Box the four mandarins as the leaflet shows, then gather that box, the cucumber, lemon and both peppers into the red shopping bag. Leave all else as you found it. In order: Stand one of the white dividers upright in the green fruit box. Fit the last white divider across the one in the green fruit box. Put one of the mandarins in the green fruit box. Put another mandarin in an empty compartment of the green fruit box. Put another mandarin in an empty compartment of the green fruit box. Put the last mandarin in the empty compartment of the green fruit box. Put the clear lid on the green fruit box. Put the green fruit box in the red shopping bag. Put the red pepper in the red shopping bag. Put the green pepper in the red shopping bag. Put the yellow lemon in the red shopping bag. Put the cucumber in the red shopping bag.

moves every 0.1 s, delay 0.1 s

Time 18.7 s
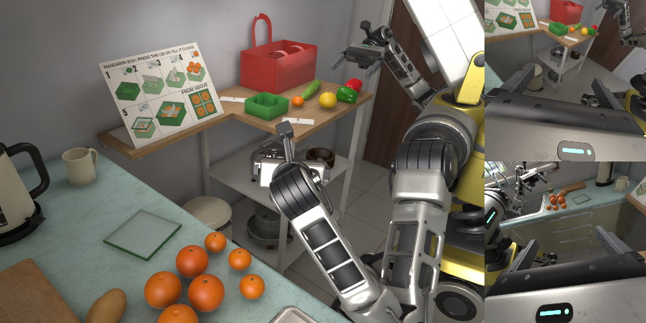C531 R584585531437534430426500567110e665618550 L524595411510531594599501489110e562632338

hold
R500498500 L500497500
R500491500e500491500 L500491500e500491500
R500483500e500482500 L500483500e501483500
R500477500e500478500 L500478500e500478500
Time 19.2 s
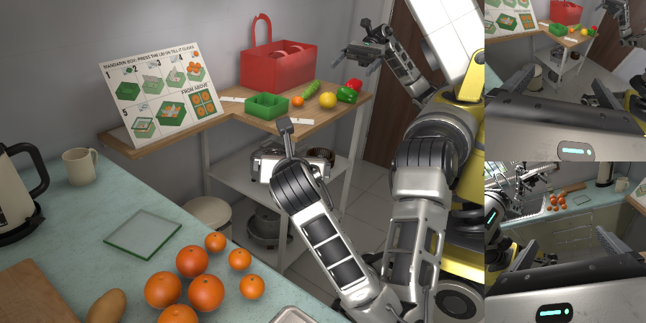C531 R584581531437534430426500567110e665614550 L524591411510531594599502489110e562628338

R500474500e498476502 L500474500e497476499
R500475500e499477501 L500475500e497477499
R500480500e500479500 L500479500e500480500
R500481500e501481499 L500481500e501481501
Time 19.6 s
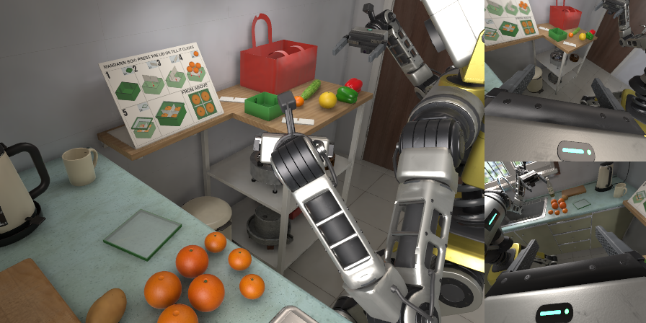C531 R584570531437534430426500567110e665604550 L524580411510531594599501489110e561618338

R500481500e501481499 L500482500e502481501
R500485500e502483498 L500485500e504483501
R500493500e502490498 L500493500e504490501
hold
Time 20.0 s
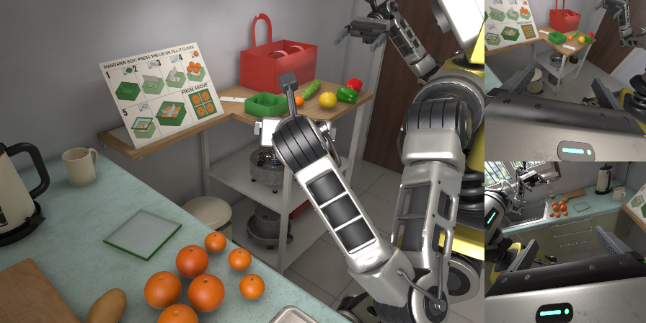C531 R584564531437534430426500567110e665597550 L524574411510531594599502489110e562611338

hold
hold
hold
hold
L498500501499499499500
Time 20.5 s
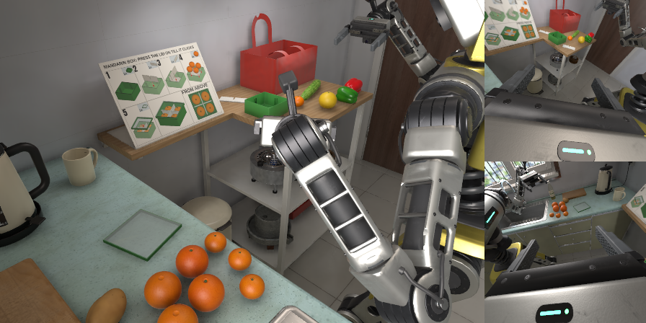C531 R584564531437534430426500567110e665597550 L524575411510531594599501489110e562611338

L493502505496498498500e491496500
L486504511491495495500e481491501
L479505516487490493500e474485501
L472506517483485492500e470478501
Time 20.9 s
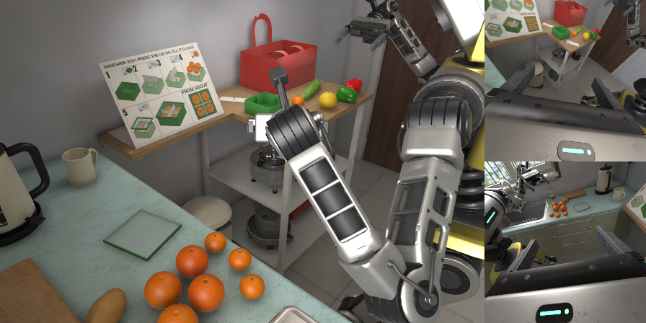C531 R584564531437534430426500567110e665597550 L519576415505542590600494497110e555607339

L466505516481480493500e467471501
L460502512482475495500e469466501
L458498506484471497500e473464501
L459493499486470500500e479463499
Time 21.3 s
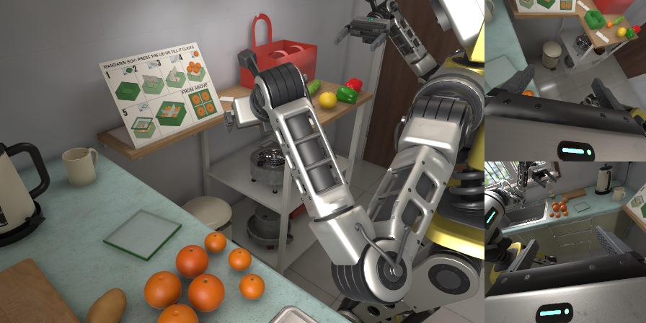C531 R584564531437534430426500567110e665597550 L502577421480566573593489535110e542593339

L463489494490471503500e485465499
L469488491494475505500e491472499
L478489492497481504500e496480497
L488493495499489503500e498488499
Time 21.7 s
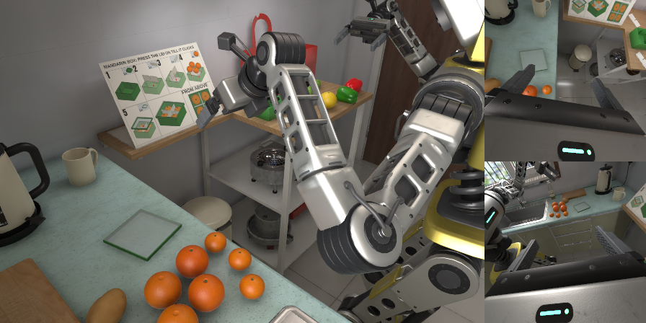C531 R584564531437534430426500567110e665597550 L489572418454571553574499567110e537580338

L495497498e500497499
L499500499e499501502
hold
hold
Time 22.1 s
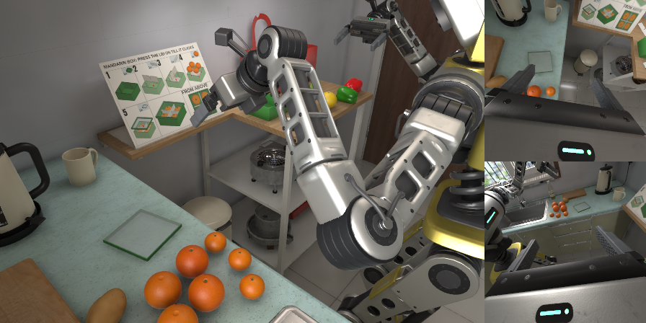C531 R584564531437534430426500567110e665597550 L487572417451571551572500569110e537579338

L500500500500500500500 B500500499
B500500495
B500500487
B500500477
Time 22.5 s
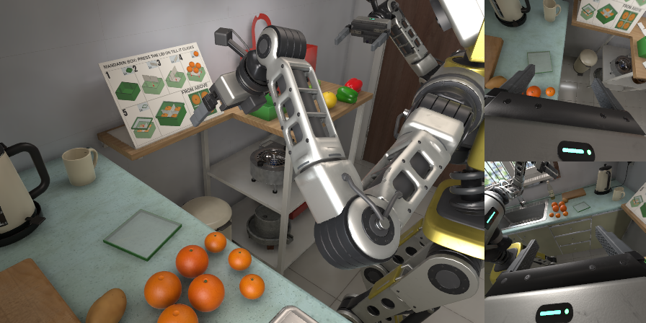C531 R586564532436534431427500568110e667597549 L487572420452570552573500568110e535579340

L500500501 B500500467
R501500501 B500500459
L501500501 B500500451
L501499501 B500500444
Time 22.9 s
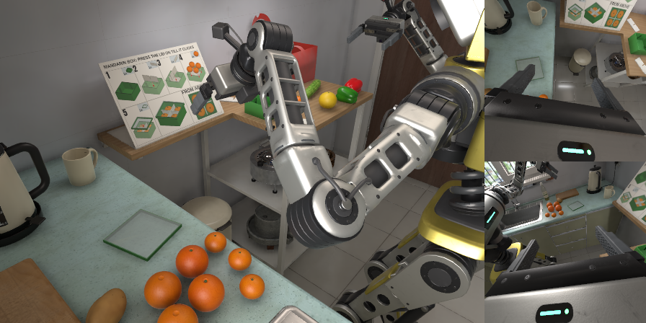C531 R599564536428534439436500577110e681597543 L487572437459571558581500559110e525579352

B500500438
B500500433
L500500500 B500500428
R501500500 B500500425
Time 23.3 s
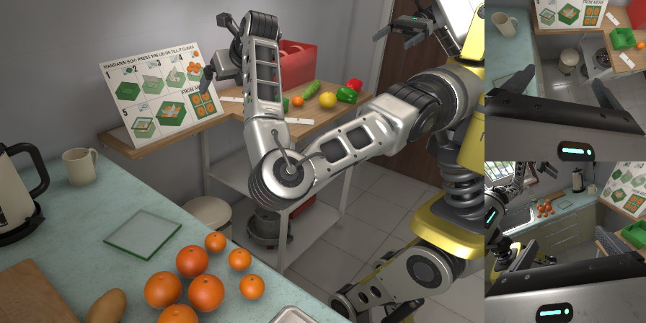C531 R621564540417534455453500588110e703597530 L491572466471571565591500541110e511578374

L500500501 B500500422
B500500420
B500500420
B500500421
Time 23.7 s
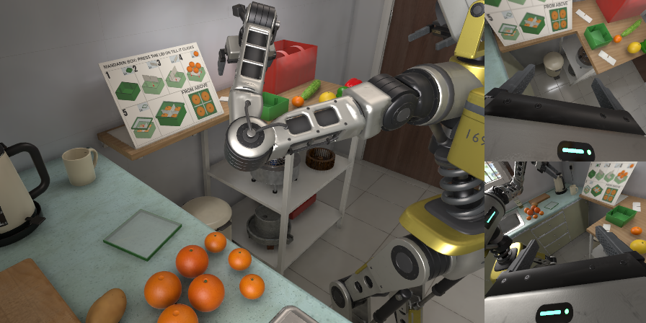C531 R648564538409534477475500597110e725597509 L504572498488571570598500518110e500578404

B500500423
B500500425
B500500429
B500500434
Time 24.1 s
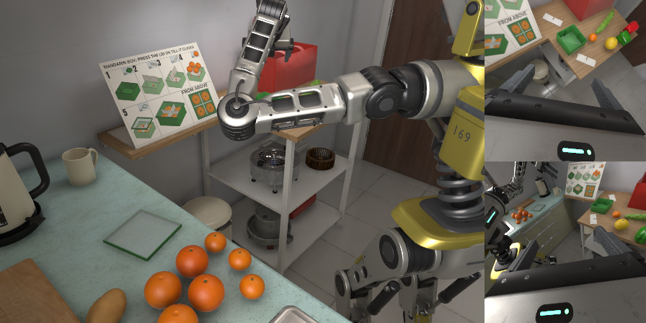C531 R672564531406534498498500600110e740597484 L522572525504571571600500495110e498578434

R499500500 L500500499 B500500440
B500500447
B500500455
L499500500 B500500462
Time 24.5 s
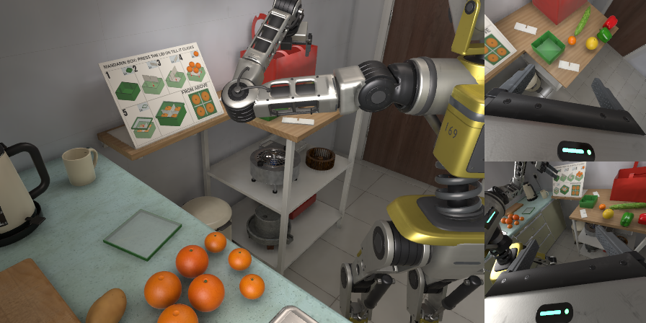C531 R688564522407534514515500599110e748597465 L539572541516571569598500478110e500578456

B500500471
R499500500 B500500480
L499500499 B500500489
R499500501 B503500493
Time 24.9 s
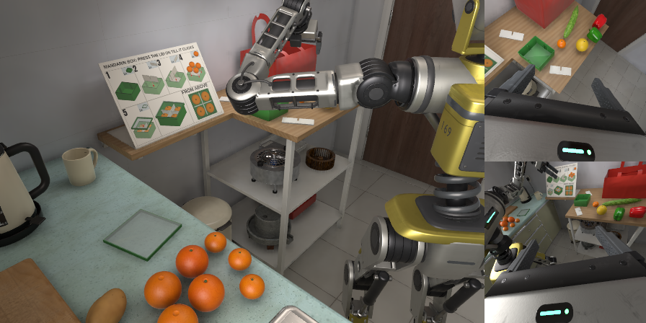C531 R693564518408534520522500598110e750597457 L547572547520571568596500472110e502579465

B512500488
B526499475
R501501502 B540499462
R502501502 L502501503 B550498452
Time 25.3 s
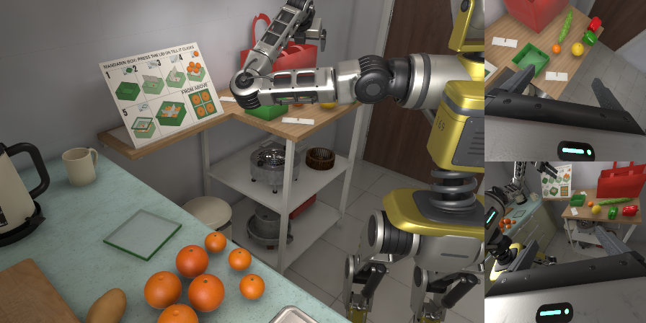C531 R701564523410534527528500596110e753597459 L556572562525570567594500465110e506579484

B556497445
B559497442
B558497443
B552497449
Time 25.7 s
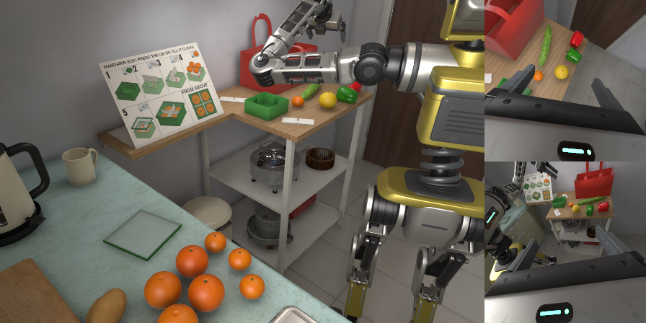C531 R721564535416534542544500590110e761597462 L585572598536571561586500449110e522579529

B543498458
B531499469
B517500482
R498499499 L498499498 B506500497
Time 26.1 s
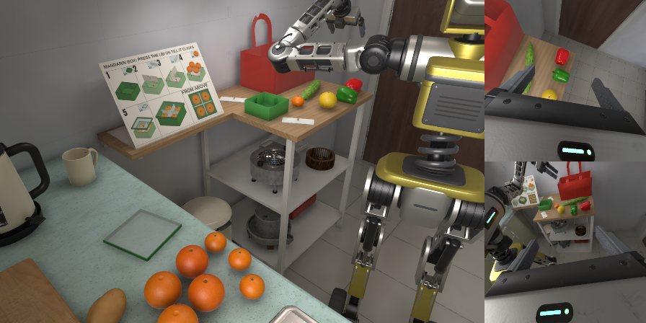C531 R733564540420534550553501585110e765597463 L605572616542571557581500441110e535578553

B506500512
B514500525
L500502502 B524501537
B532501549
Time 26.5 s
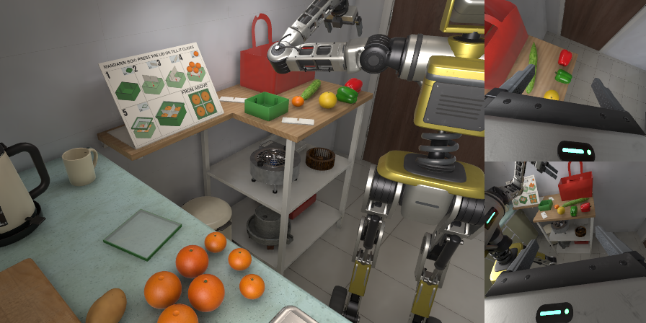C531 R731564550417534544547500588110e769597477 L597572617538570560585500447110e532579551

R499500502 L498500501 B538502558
B543503566
B546503571
B547503574
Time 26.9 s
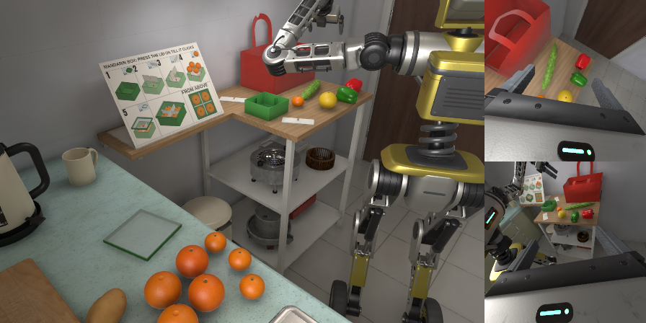C531 R721564584410534527529500596110e773597519 L577572623526570566593500464110e527580545

B547503574
B545503571
B542503566
L500500499 B538502559
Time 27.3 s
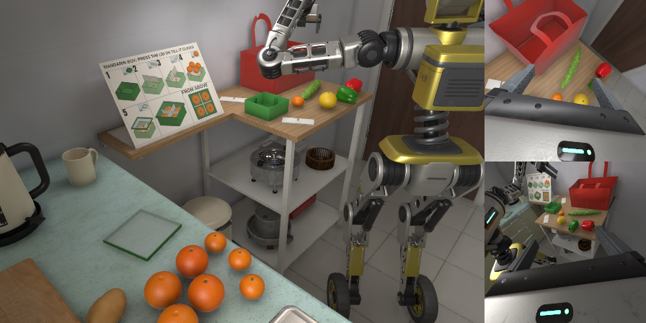C531 R703564618406534507507501600110e768597565 L554572625511570570599500485110e522580537

B532502550
L501500500 B525501539
B517500527
R501500498 B508500514
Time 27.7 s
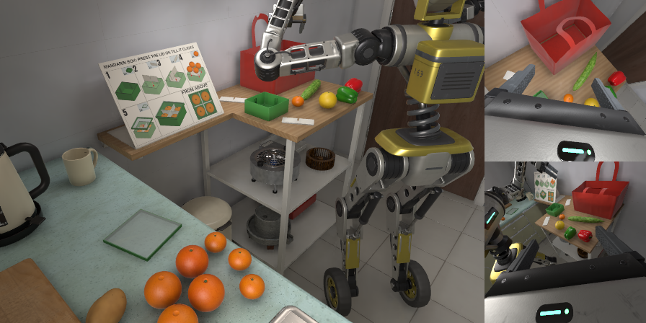C531 R690564635406534495495501600110e760597591 L541572623502571571600500498110e520580533

R502500498 L501499500 B502500506
B499500508
B499500517
B500500526
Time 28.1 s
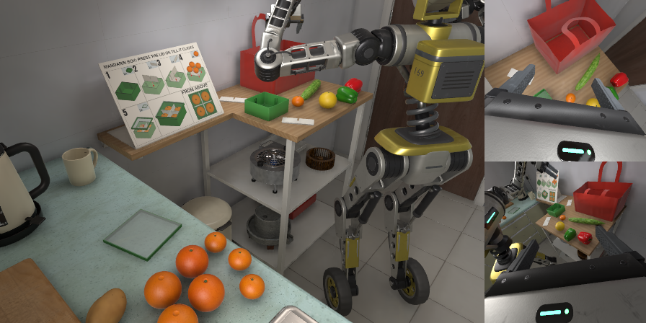C531 R687564636406534492492500600110e759597595 L538572620499571571600500501110e520579528

B501500534
R499500501 L500500499 B501500542
B500500549
B500500556
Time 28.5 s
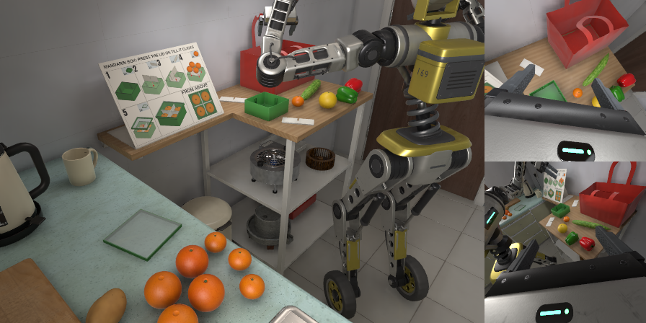C531 R673564641408534480479500598110e750597608 L528572605490570570599500514110e522580513

B500500562
B500500567
L499501499 B500500571
B500500575
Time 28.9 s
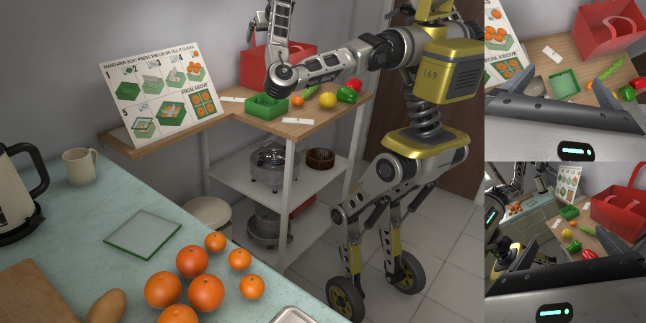C531 R651564643414534462460500592110e733597627 L516572579477570567594500533110e529580487

B500500578
B500500580
B500500581
B500500581
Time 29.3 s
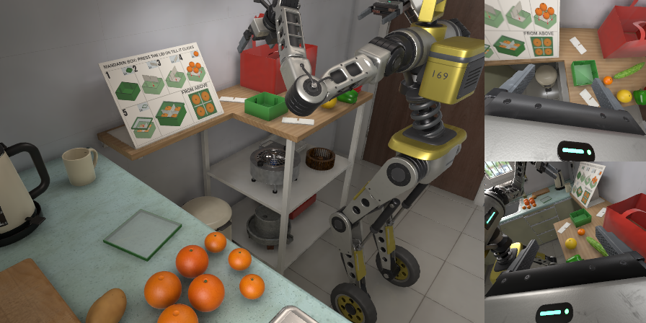C531 R625564640426534442439500579110e708597644 L509572545461570559583500555110e544580459

B500500580
B500500578
B500500575
B500500572
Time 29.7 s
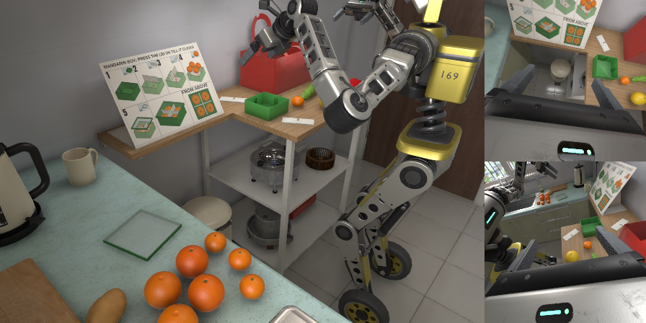C531 R600564631442534426422500562110e680597655 L511572511448570548568500574110e565580436

R500500500 B500500568
B500500562
L500500501 B500500556
B500500549
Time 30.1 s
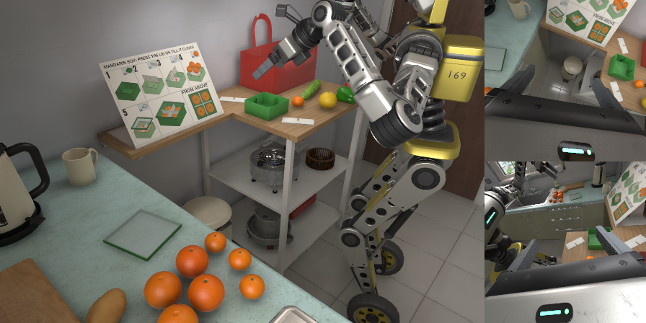C531 R582564619457534416411500546110e656597658 L518572484440570537552500585110e586580421

B500500542
B500500535
B500500527
R501500501 L500500501 B500500518
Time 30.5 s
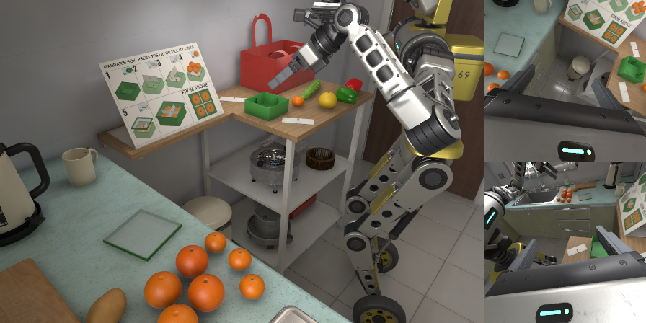C531 R573564611467534412407500536110e642597658 L524572470436570530542500591110e598580415

L499500502 B500500509
hold
hold
hold
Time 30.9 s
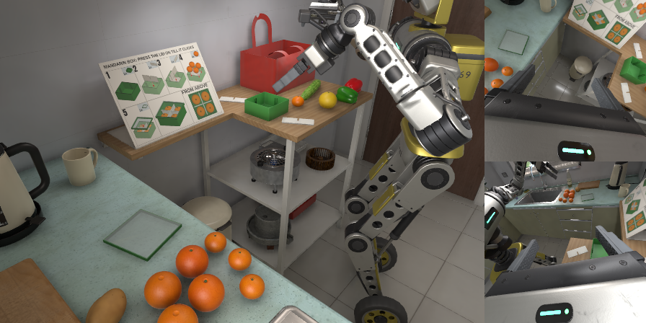C531 R572564610468534411406500534110e640597658 L525572469435571529541500591110e600579414

hold
R487504503501505499468
R472508507502510497500
R457513511502516495500
R446518513503520494500
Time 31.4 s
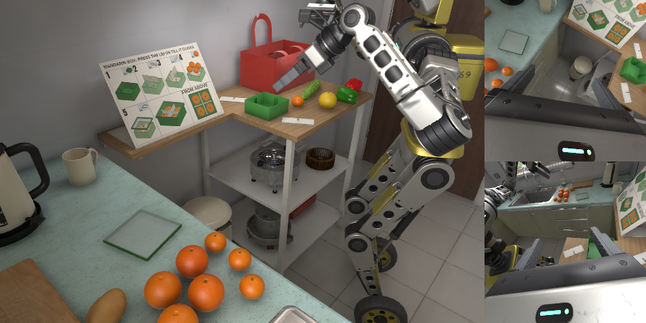C531 R564566612460536416410502544078e638596658 L525572469435570529541500591110e600579414

R441523515504523493500
R439527517505525492500
R440531517505527492500
R443535516504527493500
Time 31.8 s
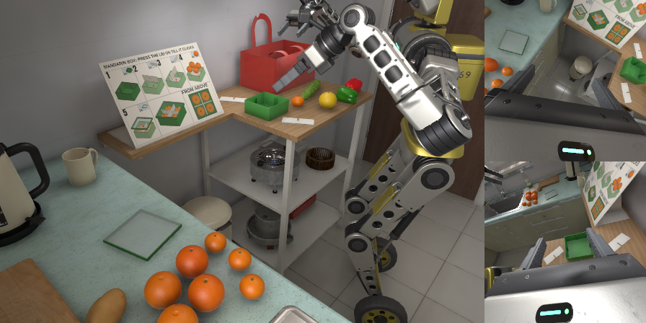C531 R538577619439547436431508572078e629594656 L525572469435571529541500591110e600579414

R447540516504527493500e478507488
R450544516505527492500
R454548514505526492500
R459551513505526493500
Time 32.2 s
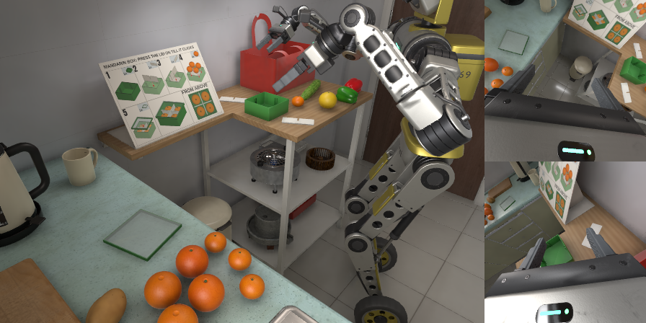C531 R515595626426559467465509593078e618597651 L525572469435571529541500591110e600579414

R465556511504525493500
R470558510504524493500
R474556508504522494500
R479550507504520495500
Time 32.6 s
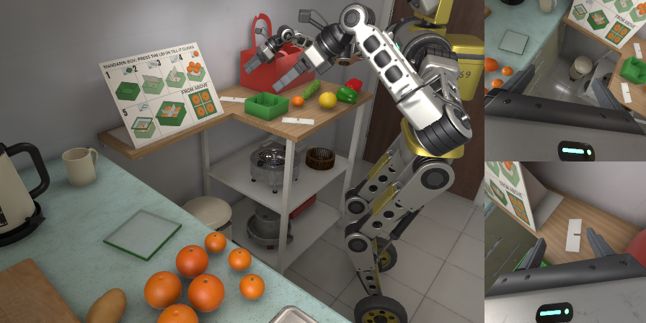C531 R501620631427568498501505600078e609602641 L525572469435571529541500591110e600579414

R486539505503515496500
R491526503502510497500
R495513501
R498504500500502499500
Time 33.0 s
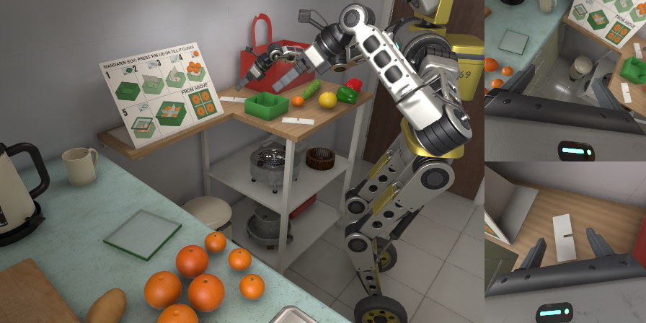C531 R495634633432572514521500598078e603604634 L525572469435571529541500591110e600579414

hold
hold
R504502495500500498500
R507503491499499495500
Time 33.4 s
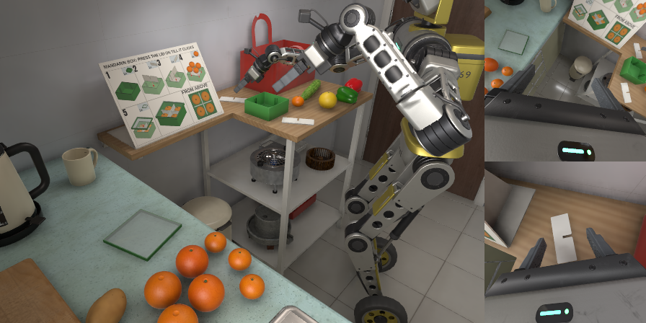C531 R495635633433572515522500598078e603604633 L525572469435571529541500591110e600579414

R508503491499499494500
R506502493499499495500
hold
R501500499
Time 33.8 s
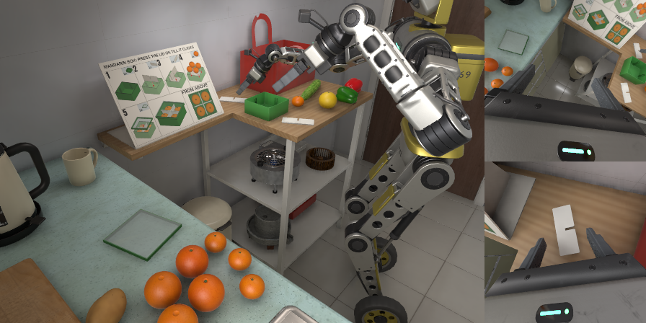C531 R498636629438577513521500598078e602604633 L525572469435571529541500591110e600579414

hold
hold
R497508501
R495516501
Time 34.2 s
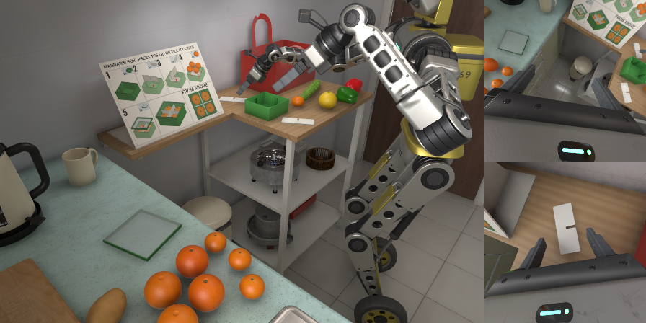C531 R497637630438577513520500598078e602604633 L525572469435570529541500591110e600579414

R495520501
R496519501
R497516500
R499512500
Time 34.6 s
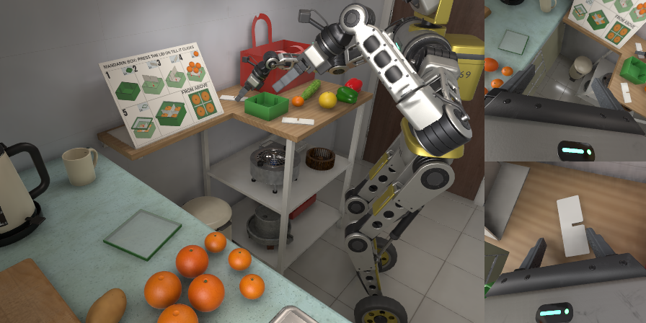C531 R496645630438578513520500598078e601605630 L525572469435571529541500591110e600579414

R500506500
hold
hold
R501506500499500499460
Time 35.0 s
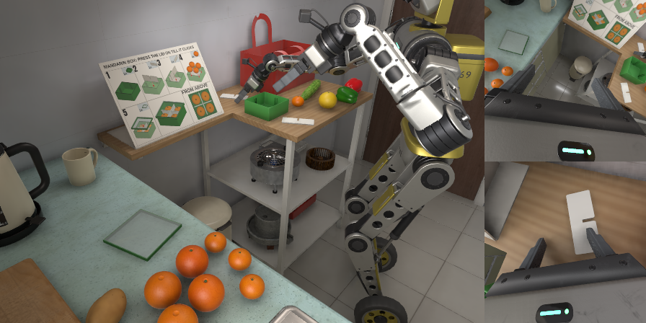C531 R495645630438577514520499598078e601606630 L525572468435570529541500591110e600579414

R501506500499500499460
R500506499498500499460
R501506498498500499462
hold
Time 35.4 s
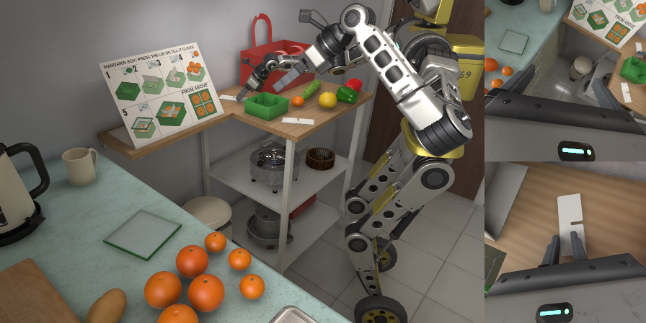C531 R495645630437577513520500598000e601606630 L525572468435570529541500591110e600579414

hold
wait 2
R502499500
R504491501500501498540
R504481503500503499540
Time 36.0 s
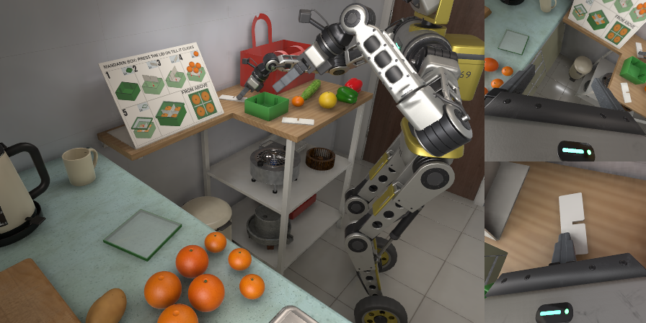C531 R496645630438578513521500598000e602605631 L525572469435571529541500591110e600579414

R503477505500504500540
R502482507500506500540
R500489508500507500538
R500495506
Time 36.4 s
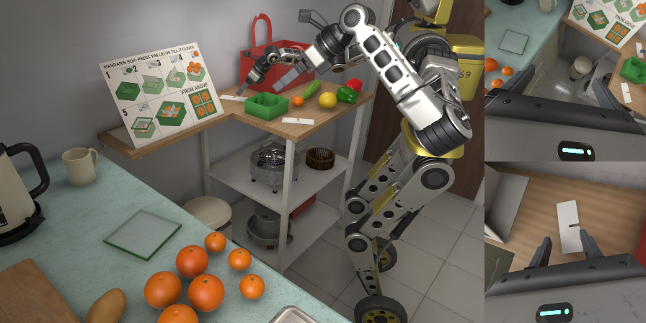C531 R497637632440578517528500596078e601603632 L525572469435570529541500591110e600579414

hold
hold
hold
R498508500
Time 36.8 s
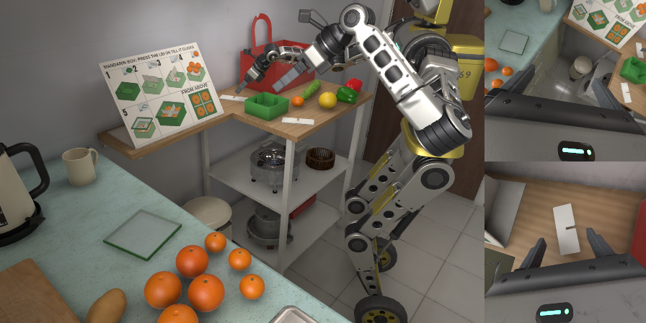C531 R497636633440578519530500595078e601603632 L525572469435570529541500591110e600579414

R496516501
R496520501
R496519501
R498516500
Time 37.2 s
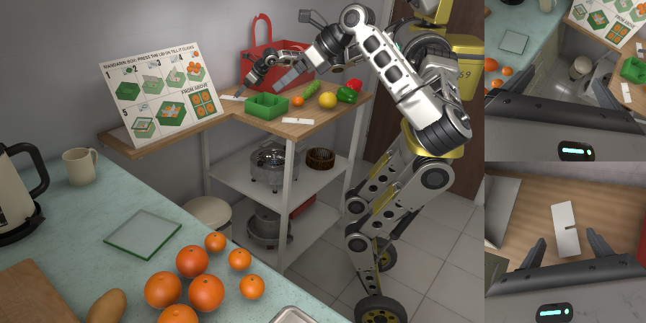C531 R496643634440578519530500595078e600604630 L525572469435571529541500591110e600579414

R500512500e500500500
R500506500e500498502
hold
R500502501
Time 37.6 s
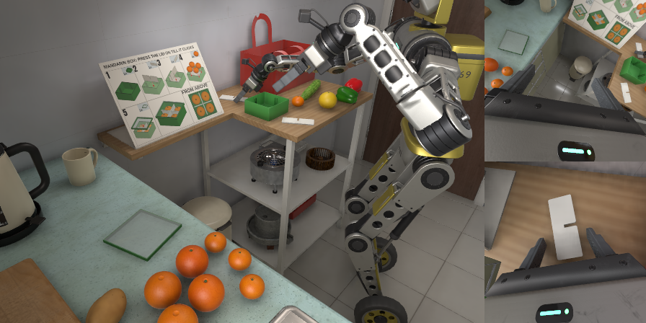C531 R495646633440578519530500596078e600604630 L525572468435570529541500591110e600579414

hold
R500502501500500500460
R500502501500500500460
R500502501500500500460
R499502500500500499460
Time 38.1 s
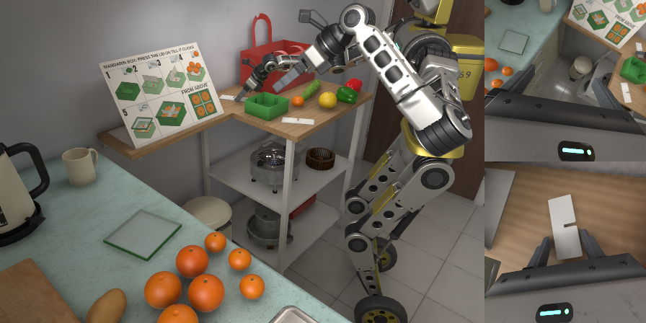C531 R495646634439577519530500596047e601604630 L525572469435570529541500591110e600579414

R499502500500501499490
R500502500500500500490
R500502500500500500490
hold
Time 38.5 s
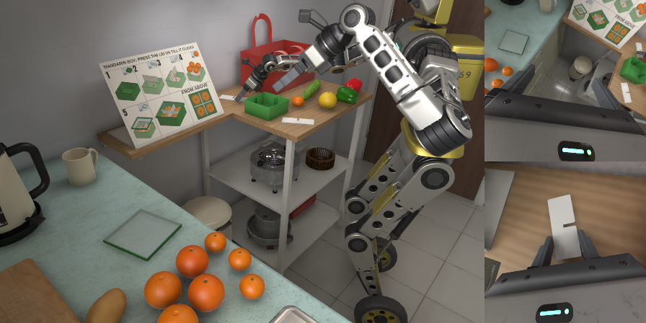C531 R495646634439577519530500595047e600604630 L525572468435570529541500591110e600579414

hold
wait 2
R500489500
R501476498500498500500
R507461489502491503500
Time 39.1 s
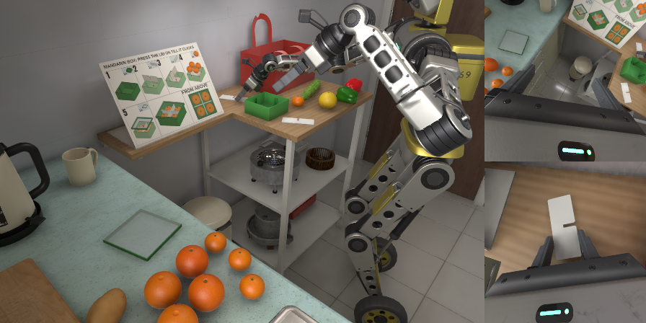C531 R495643634440577519530500595047e600603631 L525572469435571529541500591110e600579414

R515457478505483507500 L500500502501500501460
R524461467507474510500 L501499514506502504460
R530468458508468512500 L501499528512505507460
R533471453508465513500 L503499543518509509460
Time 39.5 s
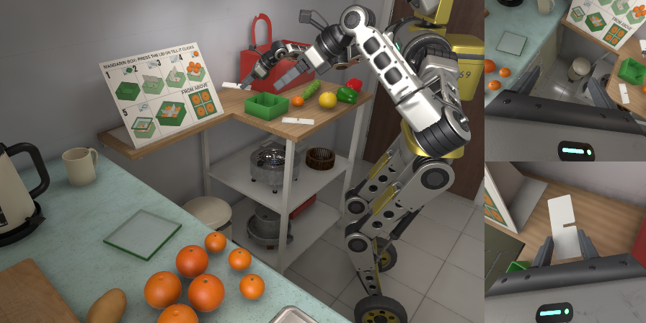C531 R503626622427569505500493600047e612603643 L525572473433566535543496590068e600584415

R534471452509464513500 L504500556522512508467
R535471452509464513500 L506502563521515504500
R535472453509464513500 L509505566517518498500
R534474456508466513500 L510508562511520492500e474498511
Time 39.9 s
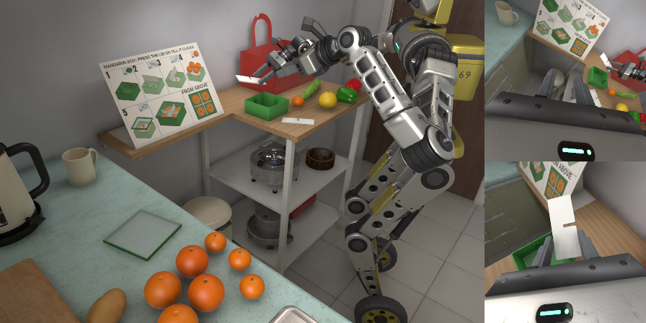C531 R518613602421555472453475585047e624599652 L528572498439546565560474575035e596593419

R532476458507468512500 L509510557507521489500e464504521
R533477458507468512500 L510512555503522485500e454511535
R535476457508467512500 L512515556498525480500e447510548
R536477458508468512500 L513515555494527477500e447504556
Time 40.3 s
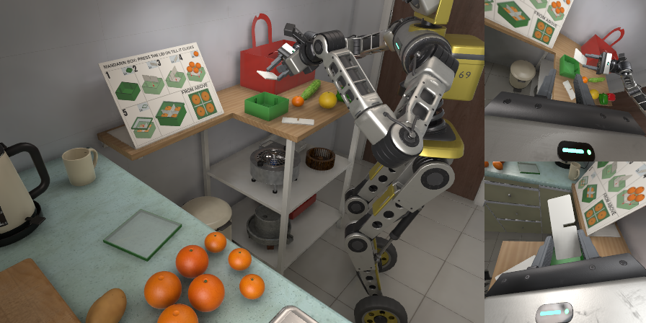C531 R533603583433547443426455550047e627594656 L532577523472549583574455551035e576596434

R535480461508469512500 L514515551491528476500e452497561
R530486467506473511500 L514515545490526476500
R521493476504480508500 L513513539490524478500
R512498486502488504500 L510510530491519483500
